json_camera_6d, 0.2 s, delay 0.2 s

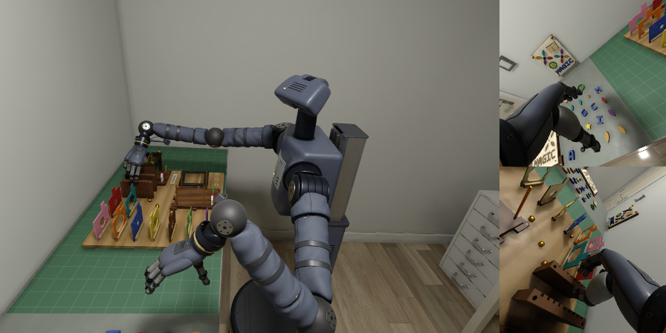R -511 45 1241, -33 86 39, 6 44 -90, 29, tips 15 25 124, 24 69 125, 6 69 125, -10 40 67, -21 39 60. L -160 262 637, -7 88 46, 100 4 7, 96, tips 15 12 123, 21 -106 124, 4 -106 125, -13 -107 122, -28 -104 102. Base. Camera 784, 7 -88 -46
{"right": {"position": [-0.511, 0.045, 1.241], "rotation": [0.942, 0.271, 0.197, 0.062, 0.436, -0.898], "gripper": 0.029, "thumb": [0.015, 0.025, 0.124], "index": [0.024, 0.069, 0.125], "middle": [0.006, 0.069, 0.125], "ring": [-0.010, 0.040, 0.067], "little": [-0.021, 0.039, 0.060]}, "left": {"position": [-0.160, 0.262, 0.637], "rotation": [-0.044, -0.468, 0.883, 0.996, 0.044, 0.073], "gripper": 0.096, "thumb": [0.015, 0.012, 0.123], "index": [0.021, -0.106, 0.124], "middle": [0.004, -0.106, 0.125], "ring": [-0.013, -0.107, 0.122], "little": [-0.028, -0.104, 0.102]}, "base": [0.000, 0.000, 0.000]}

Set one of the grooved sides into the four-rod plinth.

{"right": {"position": [-0.513, 0.066, 1.253], "rotation": [0.942, 0.271, 0.196, 0.061, 0.437, -0.898], "gripper": 0.022, "thumb": [0.015, 0.029, 0.124], "index": [0.024, 0.066, 0.125], "middle": [0.006, 0.065, 0.125], "ring": [-0.010, 0.040, 0.066], "little": [-0.021, 0.039, 0.059]}, "left": {"position": [-0.160, 0.262, 0.637], "rotation": [-0.044, -0.468, 0.883, 0.996, 0.045, 0.073], "gripper": 0.096, "thumb": [0.015, 0.012, 0.123], "index": [0.021, -0.106, 0.124], "middle": [0.004, -0.106, 0.125], "ring": [-0.013, -0.107, 0.122], "little": [-0.028, -0.104, 0.102]}, "base": [0.000, 0.000, 0.000]}
